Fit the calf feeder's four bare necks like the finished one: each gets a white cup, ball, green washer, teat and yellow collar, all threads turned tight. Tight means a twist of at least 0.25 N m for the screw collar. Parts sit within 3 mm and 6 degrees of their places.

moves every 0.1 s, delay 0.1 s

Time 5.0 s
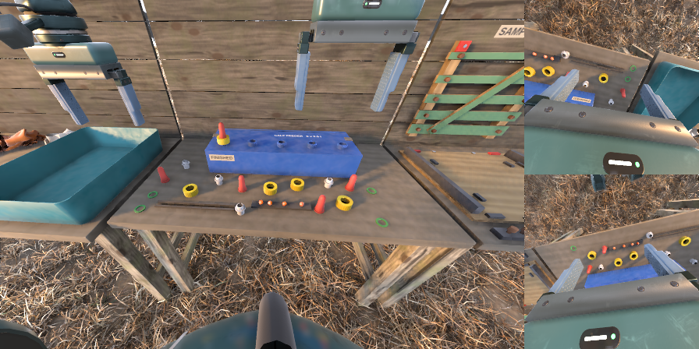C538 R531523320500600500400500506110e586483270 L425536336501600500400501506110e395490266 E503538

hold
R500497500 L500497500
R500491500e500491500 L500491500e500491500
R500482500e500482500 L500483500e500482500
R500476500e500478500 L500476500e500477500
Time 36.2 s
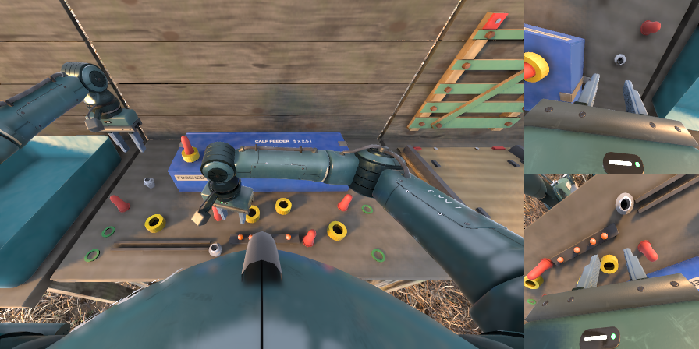C548 R480614307501600500403501525044e556564307 L396597360500600500400500500043e386546286 E500548

R471513469500497501500 L485551499e500515496
R475517473500497501500 L492550499
R485518483 L496541500
R494517494 L499529500
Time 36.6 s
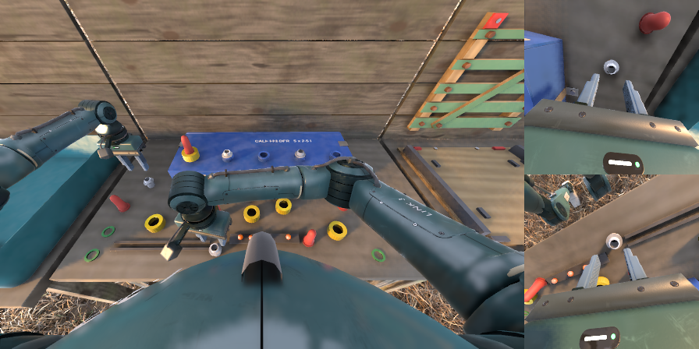C548 R468620294500600500402500521044e543568304 L390618359499600500400499500043e386553285 E500548

R499511499 L500515500
hold
hold
hold
hold
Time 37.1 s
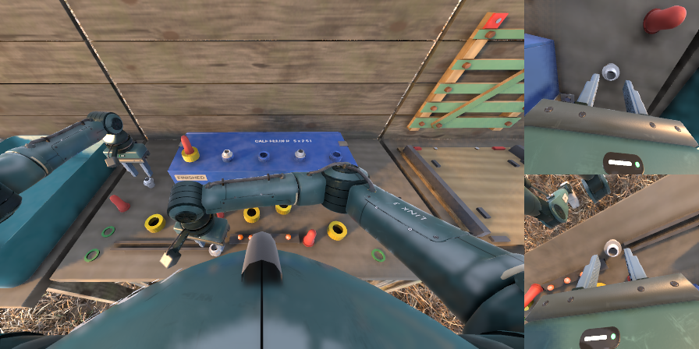C548 R467624294500600500402500521044e541570302 L390624359499600500400499500043e388556285 E500548

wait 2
R499510502 L501510500
R499519504 L502519500
R499521502 L501521500
R499515501 L501516501
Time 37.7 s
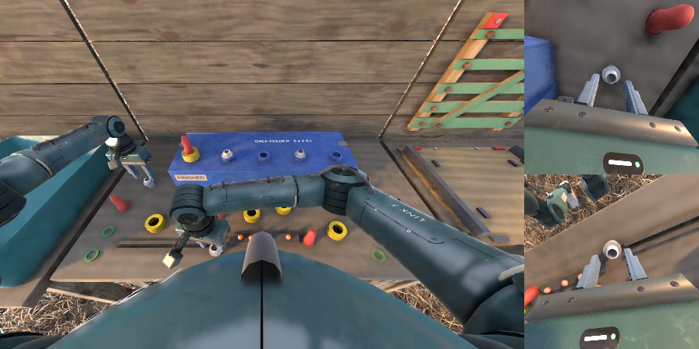C548 R467628294500600500402500521044e541572302 L390628359499600500400499500043e389558286 E500548

R500508500 L500509500
R500503500
hold
R500500500500500500474 L500500500500500499474
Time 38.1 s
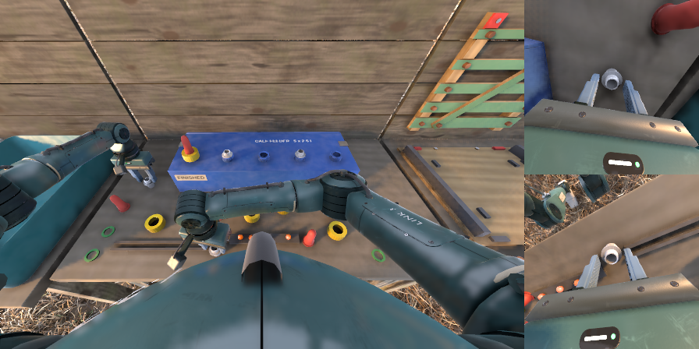C548 R467632295500600500402500521044e541574301 L390632359499600500400499500043e390560286 E500548

hold
L500500500500500500500
hold
hold
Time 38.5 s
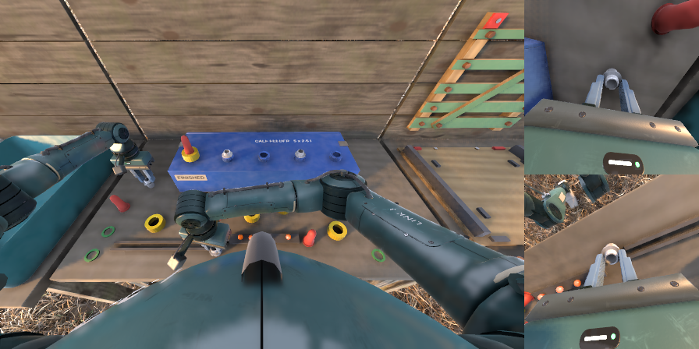C548 R467632295500600500402500521023e541574301 L390632359500600500400500500024e390560286 E500548

hold
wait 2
R500491500e500493503 L500488500
R502481501e502489506 L501475500
R510473506e509487508 L502462500
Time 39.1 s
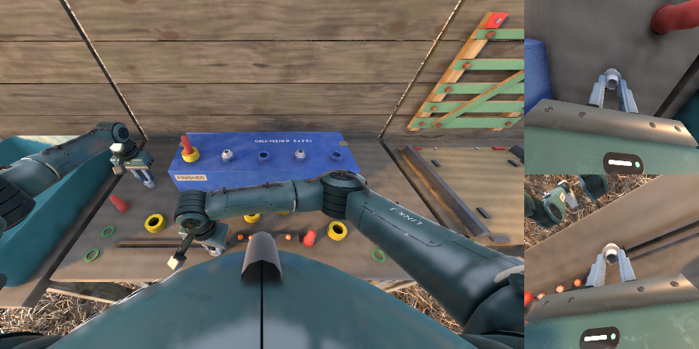C548 R467631295500600500402500521023e541573301 L390631359500600500400500500022e389559286 E500548

R518471513e518487510 L503454499
R526476520e526487510 L506449500
R532483524 L510449501
R535486526 L514449502
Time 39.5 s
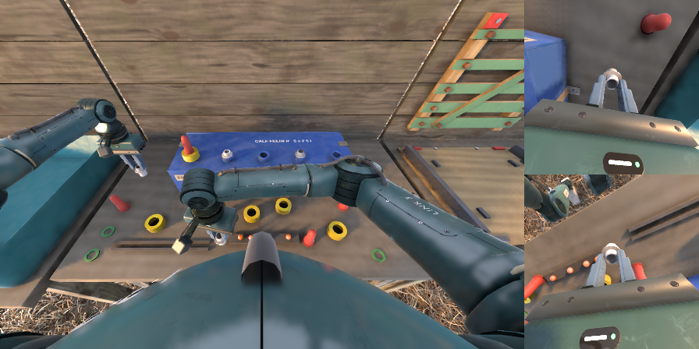C548 R474620300500600500402500521023e549567305 L392612359500600500400500500022e386552284 E500548

R535487526 L518451502
R535487526 L524454502e505481509
R535487526 L530458502
R535487527 L536462503
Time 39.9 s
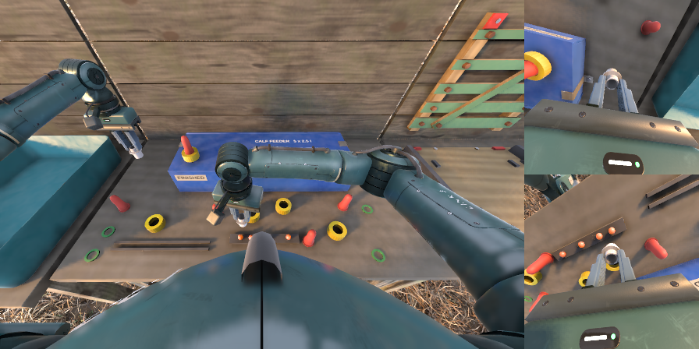C548 R489614311500600500402500521023e564563307 L399590360500600500400500500022e387544287 E500548

R535487526 L540467504
R534487526 L544472505
R534487526 L548478505
R535487527 L550484505500500500500
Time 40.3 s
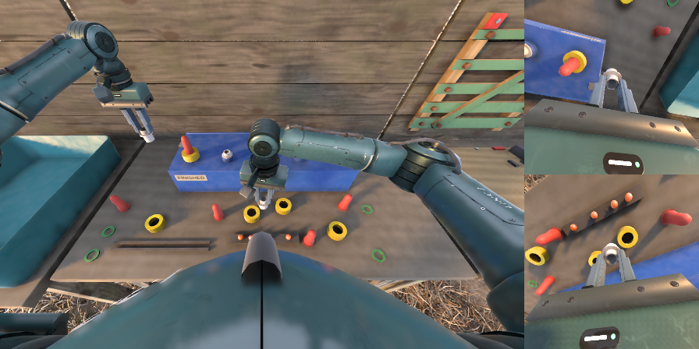C548 R505608322500600500402500521023e577559306 L416576362500600500400500500022e393539293 E500548

R535487526e524487495 L551487506e524487517
R535487526e522486495 L552491506e525484516
R534487526 L552495506e529489517
R534487526 L552498506e532494517
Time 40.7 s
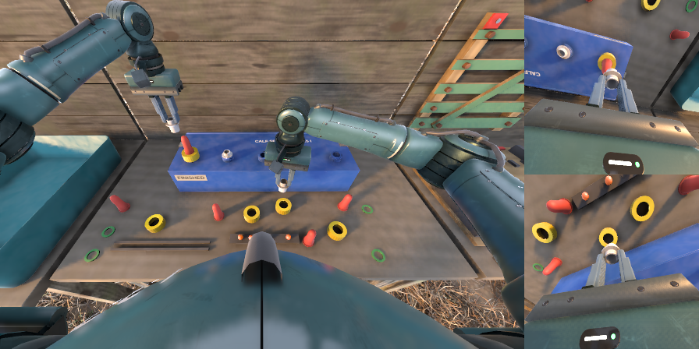C548 R520602333500600500402500521023e588554303 L438570364500600500400500500022e403534301 E500548

R534487527 L553499506
R535487527 L553500505
R535487526 L553500505501500500500
R535487526 L552499506
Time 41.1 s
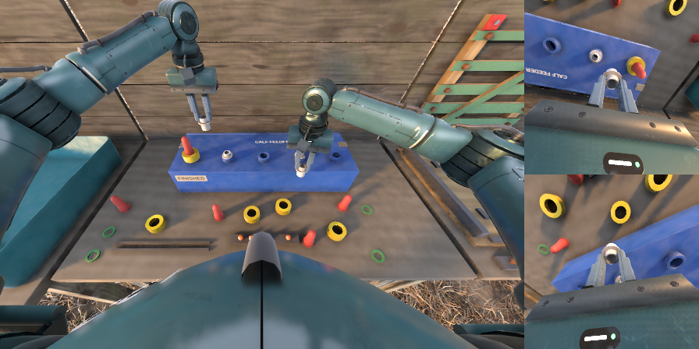C548 R535598345500600500402500521023e595550301 L462570366500600499400500500022e419533308 E500548

R534486526 L552499506
R535486526 L552503506
R535487527 L551508505
R535487527 L547519505
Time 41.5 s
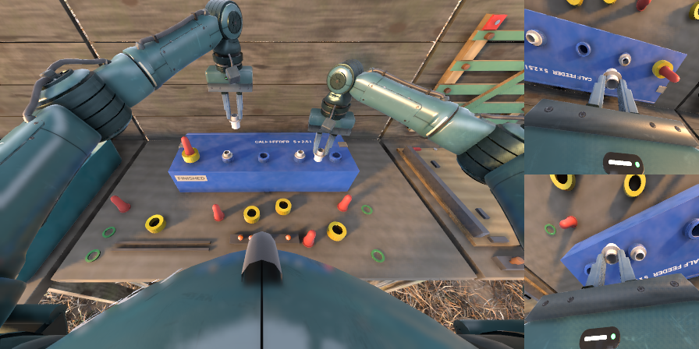C548 R551592356500600499402500521023e598546300 L484570368500600500400500500022e439532311 E500548

R533489526501500500500 L540530505
R530500523 L528540504
R525512520 L516544502
R514518512 L507538502
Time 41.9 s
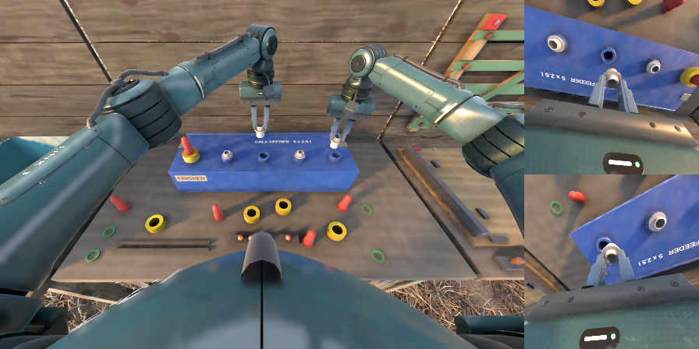C548 R565588367500600500402500521023e597543300 L501582370500600500400500500022e457536311 E500548

R505517504 L502526501
R501510500 L500513500
hold
hold
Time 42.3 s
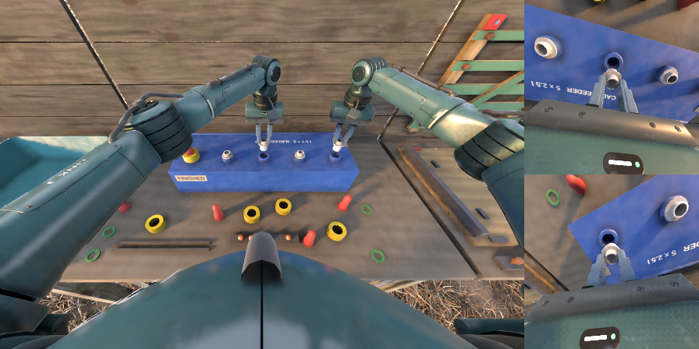C548 R569595370500600500402500521023e596546300 L503595370500600500400500500022e458542310 E500548

hold
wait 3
R500500499 L500500499e498498501
R500502498e503499499 L500502497e496498502
R500502496 L500503496
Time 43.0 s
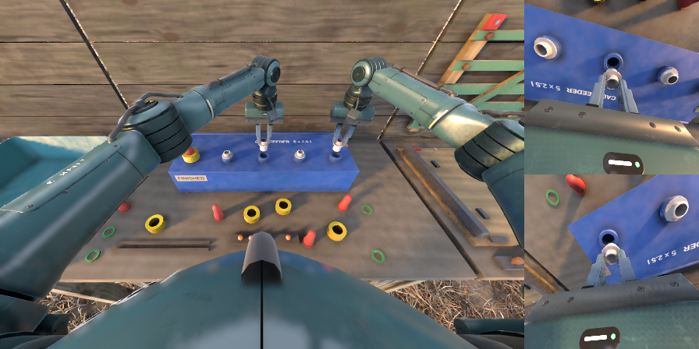C548 R569594369500600500402500521023e597546300 L503594370500600500400500500022e458542310 E500548

R500502496 L500503495
R500504495 L500503495
R500504496 L500503496
R500503496 L500503496
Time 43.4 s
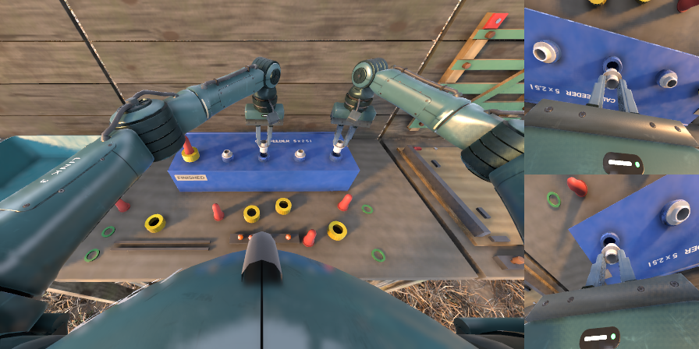C548 R569595368500600500402500521023e598545299 L503595368500600500400500500022e455542311 E500548

R500503496 L500503496
R500503497 L500503496
R500504498 L500504497
R500505499 L500505499
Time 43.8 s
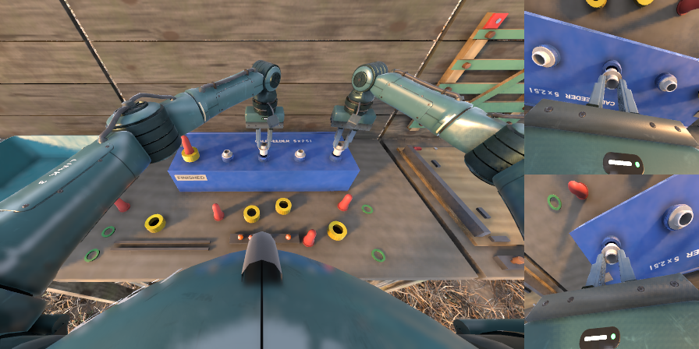C548 R569597366500600500402500521023e600546298 L503596366500600500400500500022e453543311 E500548

R500505500 L500506500
R500505500 L500506500
R500506500 L500505500
R500505500 L500505500
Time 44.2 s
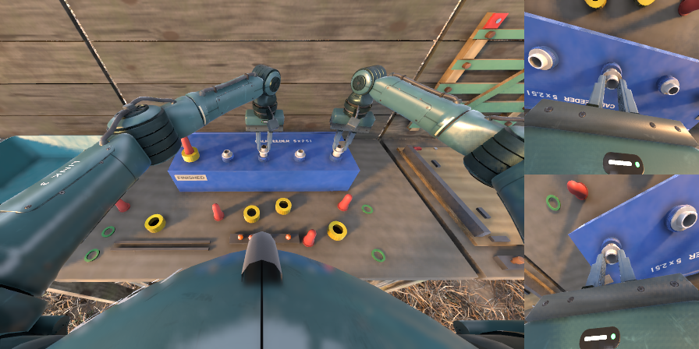C548 R569599366500600500402500521023e600547298 L503599366500600500400500500022e452545311 E500548

R500505501 L500505500
R500505501 L500505500
R500505500 L500505500
R500505500 L500505500
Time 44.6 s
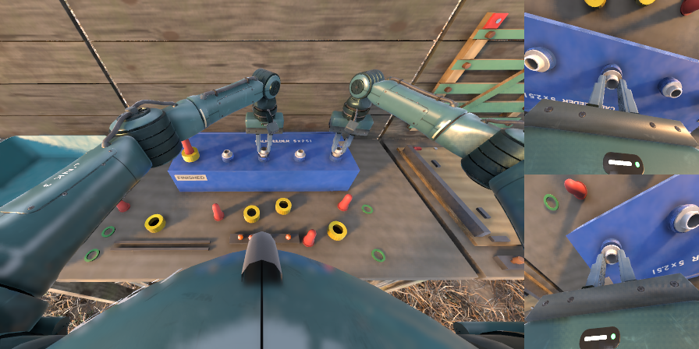C548 R569601366500600500402500521023e600548298 L503601366500600500400500500022e452546311 E500548

R500505500 L500505500
R500505500 L500506500
R500505500 L500506500
R500504500 L500504500
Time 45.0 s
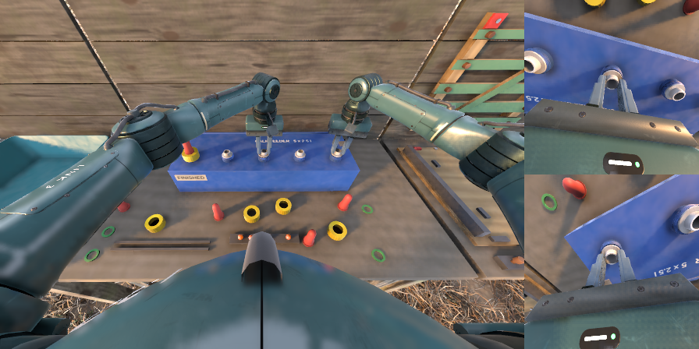C548 R569603366500600500402500521023e600549298 L503603366500600500400500500022e453547311 E500548

hold
hold
R500500501 L500500501
hold
hold
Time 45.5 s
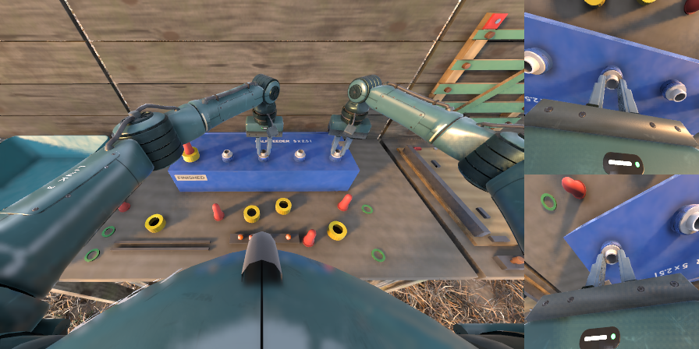C548 R569604366501600500402501521023e599550298 L503603366500600500400500500022e453547311 E500548

hold
R500501500500500500511 L500501500500500500512
hold
hold
hold
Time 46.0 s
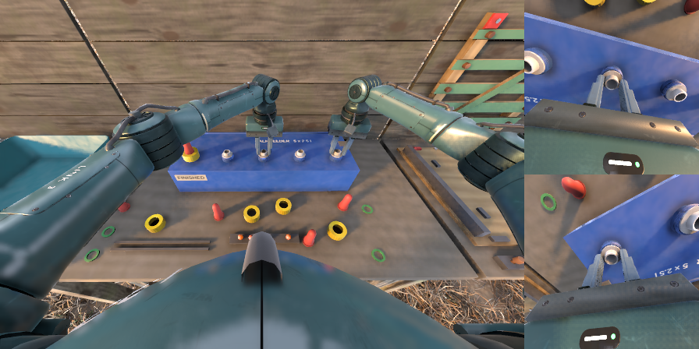C548 R569604366500600500402500521034e599550298 L503604366500600500400500500032e453547311 E500548

hold
hold
R500495500 L500490499
R500490498 L501482494500500500496
R498487491 L501487479
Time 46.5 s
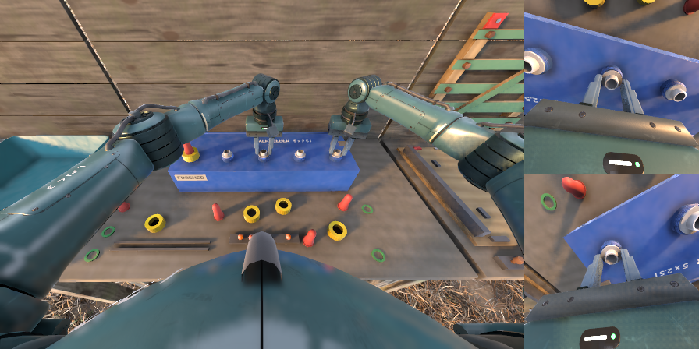C548 R569603366500600500402500521034e599549298 L503602366500600500400500500034e452547311 E500548

R497488483 L501500464
R497493475 L501513455
R496500470 L502521453e474517497
R496504467 L503524453e479516496
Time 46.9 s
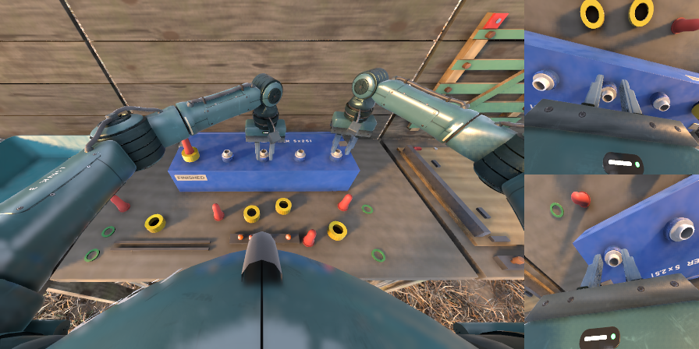C548 R568598360500600500402500521034e605548295 L504601353500600501400500500030e442549311 E500548

R495504467 L503525453e483516495
R495504467 L502525453
R495504467 L502524454
R495504467 L502524454
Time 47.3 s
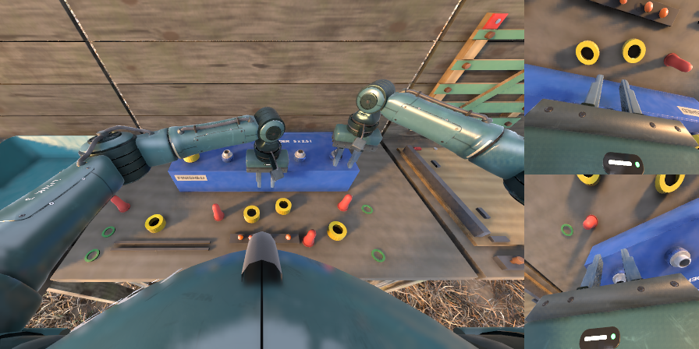C548 R566600345501600501402500521034e612550287 L505611332500600500400500500030e433557309 E500548

R495504468 L502524454
R496505472 L502524455
R497507477 L502523458
R498508486 L501521470
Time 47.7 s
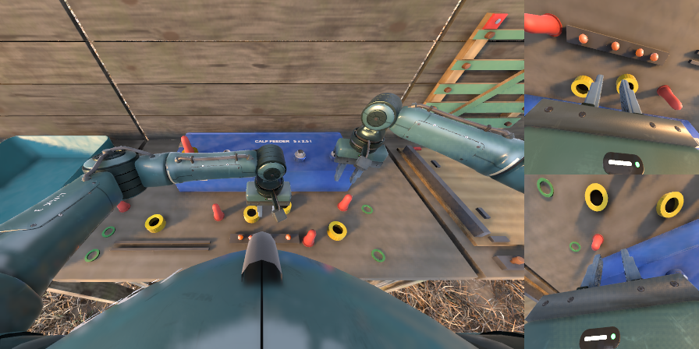C548 R564602332500600501402500521034e618551281 L506621312500600500400500500030e431565306 E500548

R499509494 L501518484e501507498
R500506499499500500500e500499500 L500511494e501502500
Le501500500
hold
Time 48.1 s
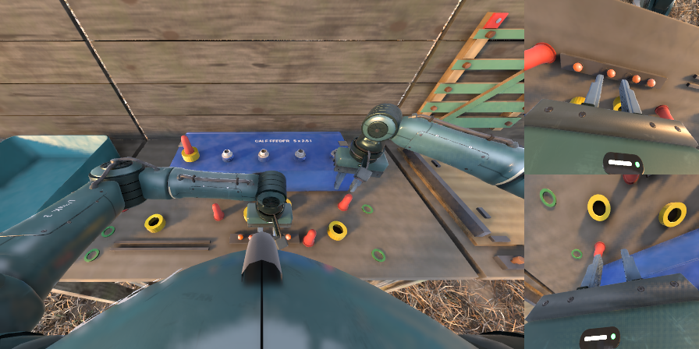C548 R563605328500600500402500521034e619552279 L506628304500600500400500500030e431569304 E500548

hold
hold
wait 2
L501509498
L502517497
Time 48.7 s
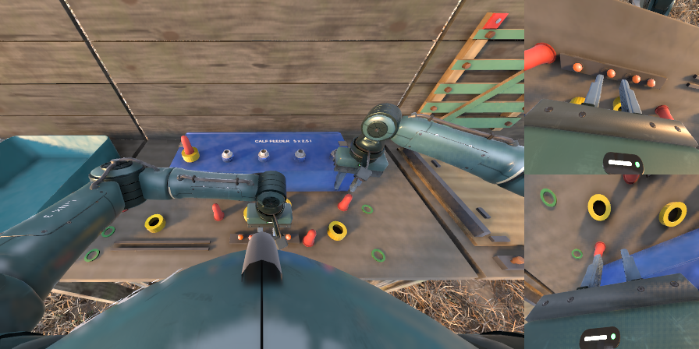C548 R563605328500600500402500521034e619551279 L506629304500600500400500500030e431569304 E500548

L502518497
L501514498
L500508500
hold
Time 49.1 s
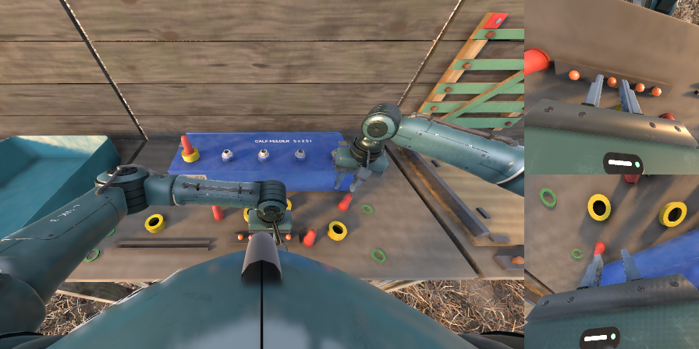C548 R563605328500600500402500521034e619551279 L506635302500600499400500500030e432572303 E500548

hold
L500500499501500500481
hold
L500500500
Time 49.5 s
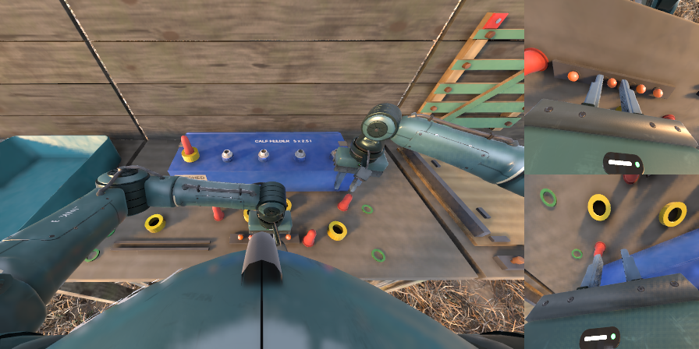C548 R563605328500600500402500521034e619551279 L506636303500600500400500500028e432573303 E500548

hold
hold
hold
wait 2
L500490501
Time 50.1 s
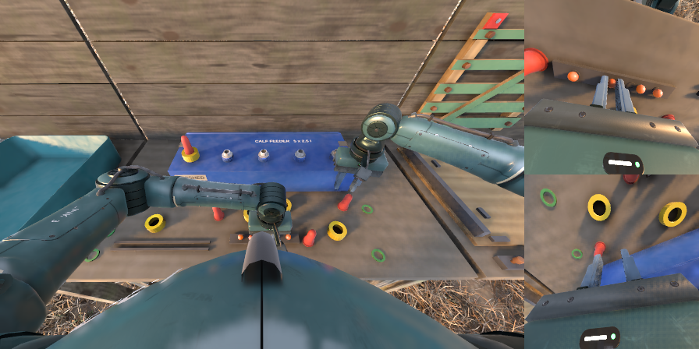C548 R563605328500600500402500521034e619551279 L506636303500600500400500500015e432573303 E500548

L500478503
L499469513
L499465525
L498468535
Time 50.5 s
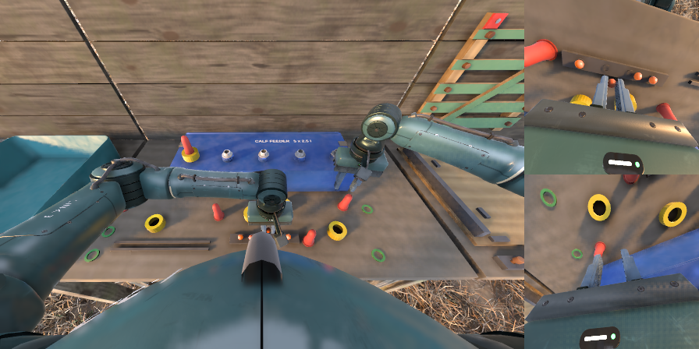C548 R563605328500600500402500521034e619551279 L506626307500600501400500500015e431569304 E500548

L498473541
L498476544e504478508
L498476545e506480507
L497476545500500500500e508482506
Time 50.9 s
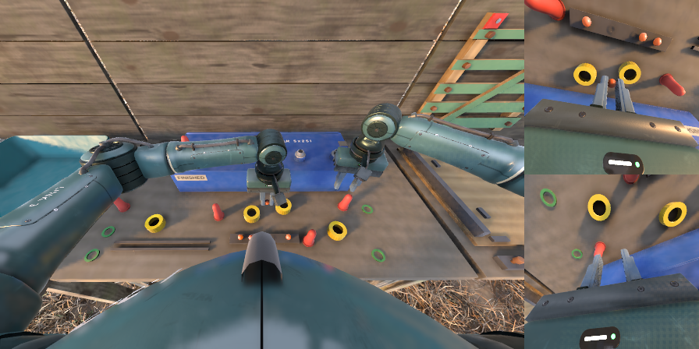C548 R563605328500600500402500521034e619551279 L505614324500600500400500500015e432560308 E500548

L497476544
L498476544
L498476544
L498476544
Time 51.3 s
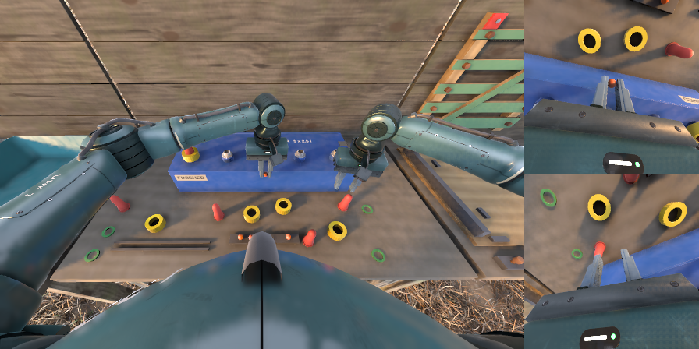C548 R563605328500600500402500521034e619551279 L504604344500600500400500500015e437553310 E500548

L498476544
L498478544
L498483542
L498498528
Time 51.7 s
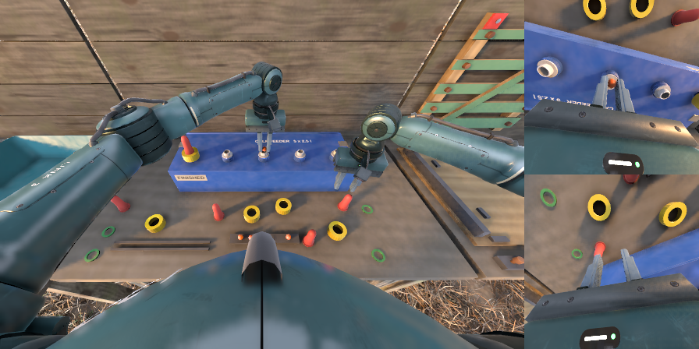C548 R563605328500600500402500521034e619551279 L504594363500600499400500500015e448545311 E500548

L499511513
L499512505
L500505501500500500500
L500501500
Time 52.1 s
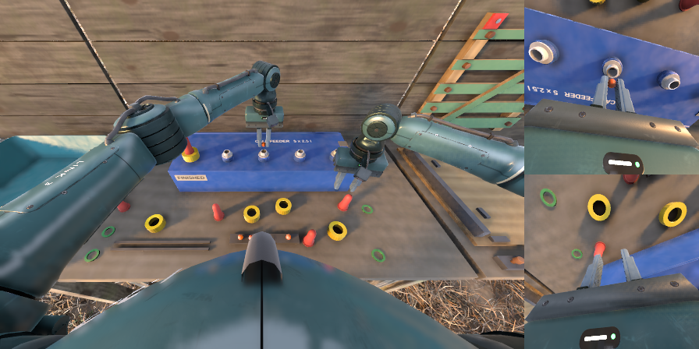C548 R563605328500600500402500521034e619551279 L503597369500600500400500500015e455544311 E500548

hold
hold
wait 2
L500504495
L500509491
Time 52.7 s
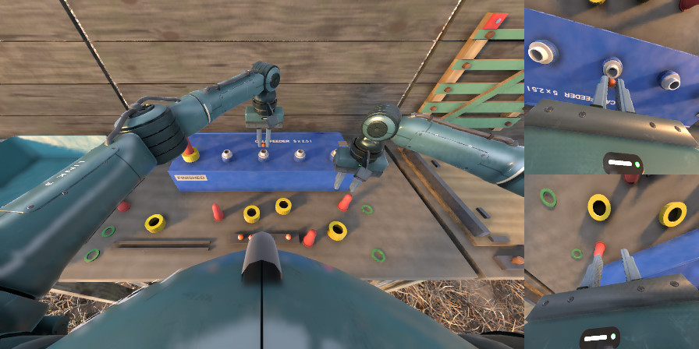C548 R563605328500600500402500521034e619551279 L503597368500600500400500500015e455544311 E500548

L499510494
L500507498
R500500500 L500504499
hold
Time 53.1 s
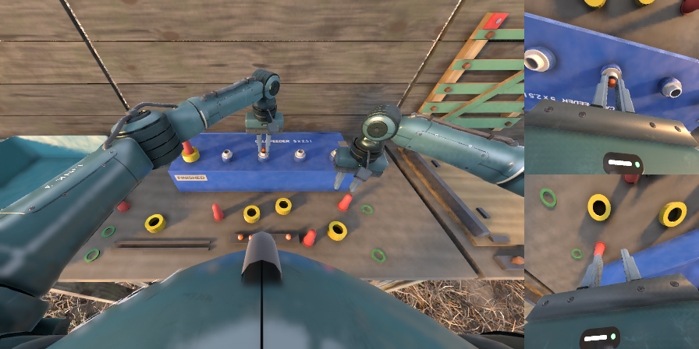C548 R563605328500600500402500521034e619551279 L503601366500600500400500500015e452547311 E500548

hold
hold
L500500500500500500510
hold
hold
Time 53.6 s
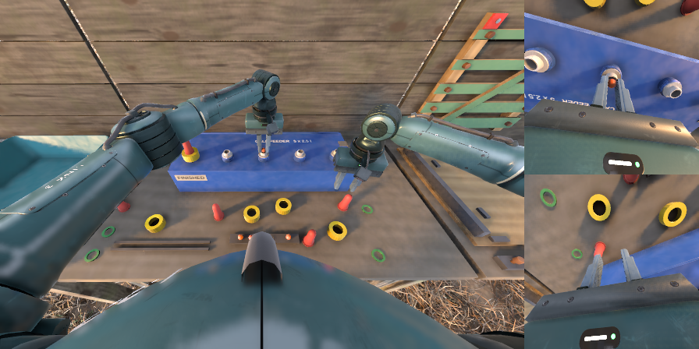C548 R563605328500600500402500521034e619551279 L503601366500600500400500500015e452547311 E500548

hold
hold
hold
hold
